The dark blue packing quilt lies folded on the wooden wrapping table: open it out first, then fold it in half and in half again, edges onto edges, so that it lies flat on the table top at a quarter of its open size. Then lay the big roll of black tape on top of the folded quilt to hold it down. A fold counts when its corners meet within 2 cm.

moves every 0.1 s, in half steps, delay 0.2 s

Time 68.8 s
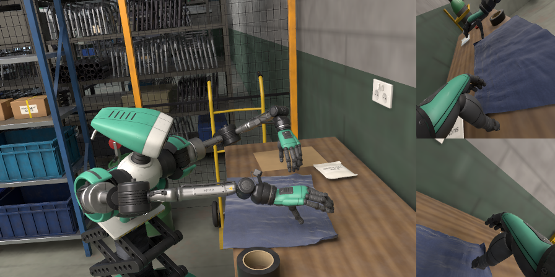C518 R563636480560580500578442476088t515495625i521598625m504598625r487599621l472598605e430613483 L564639579500600500482500598089t515505624i521401625m504401625r487401622l472403606e512629658

R483496504500496513500 L484496503500464500500
R481498502497496512500 L483498504500464500500
R481496502497496512500 L483498504500464500500
R481498502498496514500 L483498504500464500500
R481498502500496516500 L481498502500466500500
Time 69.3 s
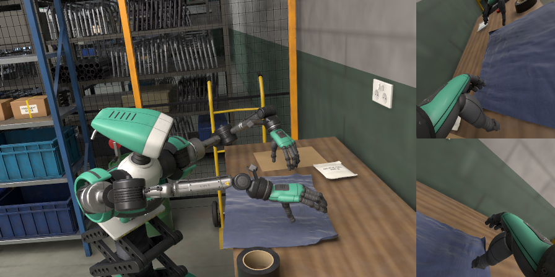C518 R558636481551586501584451479088t515495625i521599625m504598625r487599621l472599605e428610482 L560638580500600500450500586089t515505624i521401625m504401626r487401622l472403606e509630664

R478500502500496516500 L480500503500466500500
R477500503500496516500 L477500503500464500500
R474502500498494517500 L475502504500464500500
R472504497498494520500 L474504503500464500500
R471508495499494521500 L473508504501464502500
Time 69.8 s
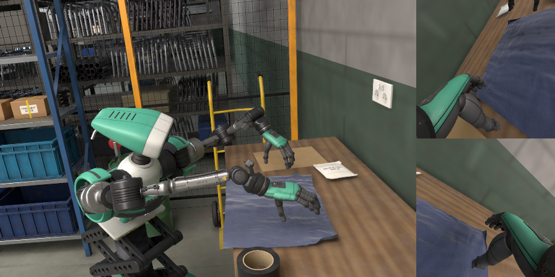C518 R552636482538592501591463483088t515495625i521599625m504598625r487599621l472599605e427610482 L554638581500600499424501565089t515505624i521401625m504401625r487401622l472403606e506630666

R471510493499494521500 L473510504501464502500
R468514489499494521500 L473510504500466500500
R467516488499494521500e498494501 L470512504500466500500
R467516488498494522500 L470514504500464500500
R467514488498494522500 L470514504500466500500
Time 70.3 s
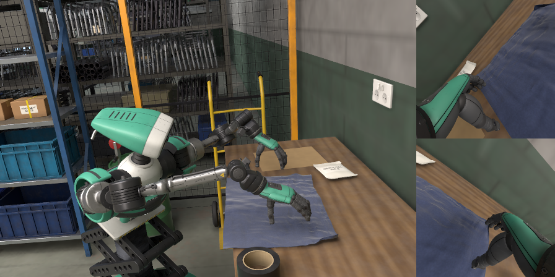C518 R543639480520598502597480489088t515495625i521599625m504598625r487599621l472599605e426610481 L547640582500600499407501536089t515505624i521401625m504401625r487401622l472403606e506630666

R470518488499494521500 L474514506501470502500
R477514490498496517500 L480512503501476502500
R488506494498498510500 L488506502501486502500
hold
L500498500500500500500
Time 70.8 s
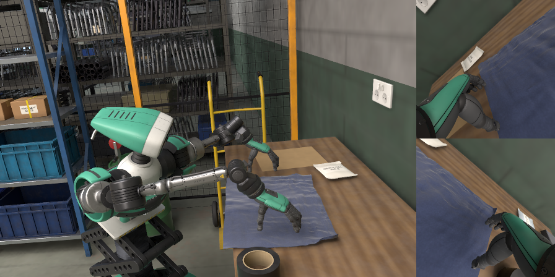C518 R534643477501600500600499494088t515495625i521599625m504598625r487599621l472599605e427609482 L540644584500600500400500507089t515505624i521401625m504401626r487401622l472403606e508629664

hold
hold
hold
R497498500 L500502500
hold
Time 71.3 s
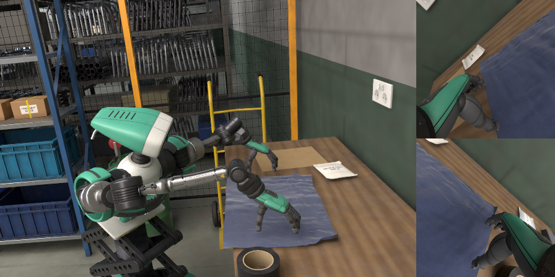C518 R534643476500600500600500495088t515495625i521599625m504598625r487599621l472599605e427609482 L540644584500600500400500505089t515505624i521401625m504401626r487401622l472403606e508629664

hold
R500500500 L500500500
R500508500 L503508495500502500500
R502516499500502500500 L510516490500504500500
R503524497502504499500 L514520486502504499500
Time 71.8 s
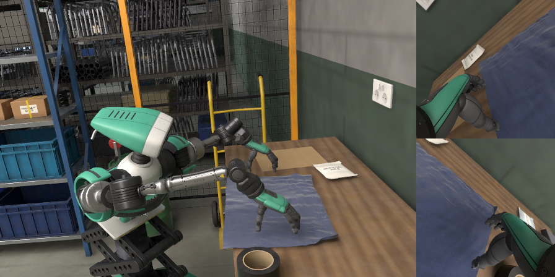C518 R534643476500600500600500495088t515495625i521599625m504598625r487599621l472599605e427609482 L540645583500600500400500505089t515505624i521401625m504401626r487401622l472403606e508629664

R504526499502504499500 L516524485502506499500
R503524497500504500500 L514524486500506500500
R502518499 L511518488
R501510502 L506510495500502500500
L502502499
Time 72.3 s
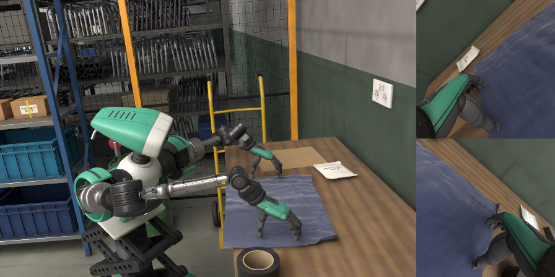C518 R535649476500600500600500492088t515495625i521599625m504598625r487599621l472599605e427611481 L543651580500600501400500510089t515505624i521401625m504401626r487401622l472402606e509630663

hold
hold
Rt500499500m500501500
R498504501 L500506500
R498510501 L500512500
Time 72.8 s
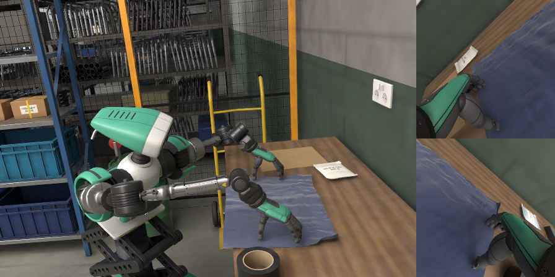C518 R535651476500600500600500491088t515495625i521599625m504598625r487599621l472599605e427612481 L544652579500600501401500511089t515505624i521401625m504401626r487401622l472402606e510630662

R499514498 L498514501
R500514497 L498514501
R502518499 L500516500
R502518499 Lm499502500
R502520499 L502516499
